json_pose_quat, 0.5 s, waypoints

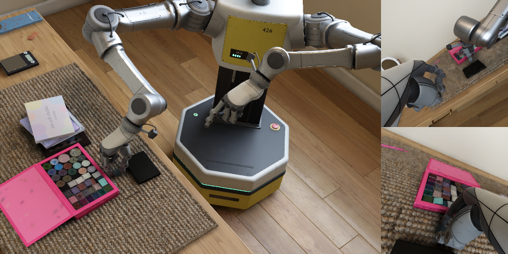R 717 -375 17, 16 11 -98, 50 -87 -2, 7, tips 16 34 135, 17 67 136, 7 47 80, -11 44 71. L 595 -61 184, 12 -12 -99, -71 68 -17, 0, tips 27 -85 102, 31 -119 131, 6 -44 71, -10 -41 63. Camera 1711 -99 1319, -68 -4 -73, -14 99 8
{"right": {"position": [0.717, -0.375, 0.017], "rotation": [0.032, -0.962, -0.256, -0.090], "gripper": 0.007, "thumb": [0.016, 0.034, 0.135], "index": [0.017, 0.067, 0.136], "middle": [0.007, 0.047, 0.080], "ring": [-0.011, 0.044, 0.071]}, "left": {"position": [0.595, -0.061, 0.184], "rotation": [0.033, -0.391, 0.916, -0.079], "gripper": 0.000, "thumb": [0.027, -0.085, 0.102], "index": [0.031, -0.119, 0.131], "middle": [0.006, -0.044, 0.071], "ring": [-0.010, -0.041, 0.063]}}

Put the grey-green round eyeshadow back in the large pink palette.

{"right": {"gripper": 0.000, "thumb": [0.017, 0.044, 0.135], "index": [0.017, 0.063, 0.135]}, "left": {"thumb": [0.027, -0.085, 0.103], "middle": [0.006, -0.044, 0.070]}}
